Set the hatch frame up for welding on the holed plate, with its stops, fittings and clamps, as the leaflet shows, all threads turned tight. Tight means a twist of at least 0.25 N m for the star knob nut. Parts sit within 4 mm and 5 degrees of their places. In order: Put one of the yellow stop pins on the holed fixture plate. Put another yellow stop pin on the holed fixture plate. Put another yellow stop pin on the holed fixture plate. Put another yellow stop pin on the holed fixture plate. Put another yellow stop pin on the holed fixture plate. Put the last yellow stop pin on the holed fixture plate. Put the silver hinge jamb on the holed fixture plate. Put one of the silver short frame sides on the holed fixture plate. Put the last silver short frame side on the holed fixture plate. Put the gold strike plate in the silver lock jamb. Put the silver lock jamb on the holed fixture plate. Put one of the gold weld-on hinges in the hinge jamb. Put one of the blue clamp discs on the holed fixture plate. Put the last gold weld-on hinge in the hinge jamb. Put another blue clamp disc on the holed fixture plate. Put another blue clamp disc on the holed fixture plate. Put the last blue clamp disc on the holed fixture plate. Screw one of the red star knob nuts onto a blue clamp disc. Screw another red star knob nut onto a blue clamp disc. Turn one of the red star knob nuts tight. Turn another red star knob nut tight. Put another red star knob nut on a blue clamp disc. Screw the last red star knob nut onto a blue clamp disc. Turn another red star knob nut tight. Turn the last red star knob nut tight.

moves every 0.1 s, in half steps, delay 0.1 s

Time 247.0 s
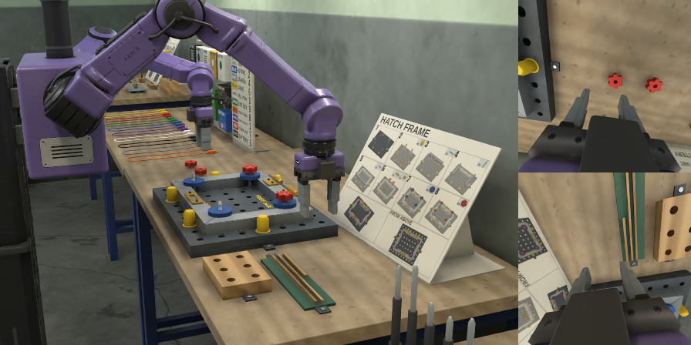C517 R532619560500600501406500466054e465514553 L453625731501600499456501590054e374545749

R514500457 L489574518
R509500475 L495546507
hold
hold
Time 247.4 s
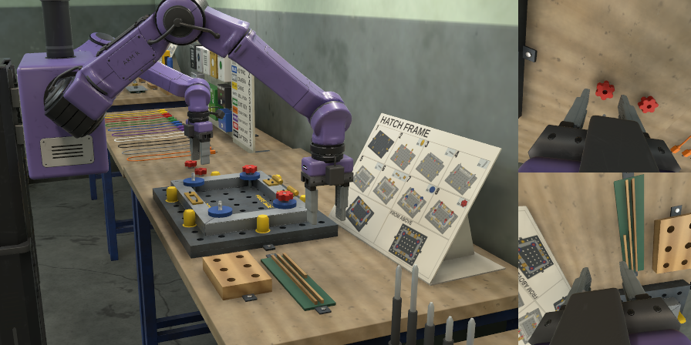C517 R534619554500600500406500466054e465516550 L451636734500600500445500583054e375547749

hold
hold
hold
L500508500
L500518500
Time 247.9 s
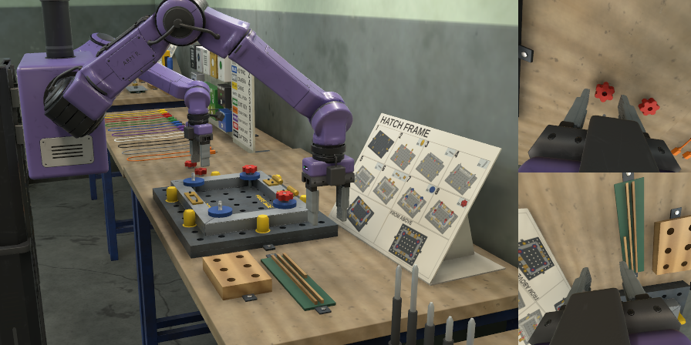C517 R534619553500600500406500466054e466516549 L451637734500600500444500583054e376547749

L499532501500502500500
L500544503
L500542503500502500500
L501536501
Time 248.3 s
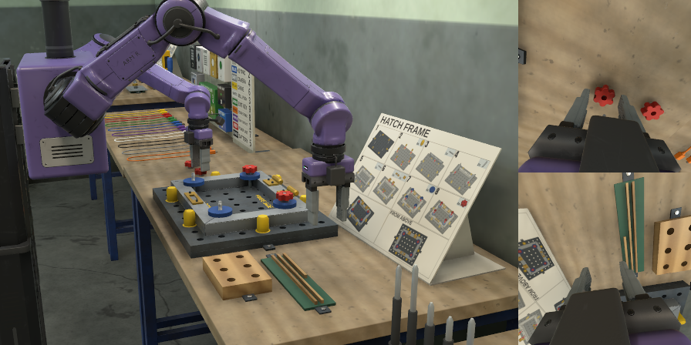C517 R534619553500600500406500466054e466516550 L451643735500600500445500584054e378548749

hold
L500512500
L500504500
hold
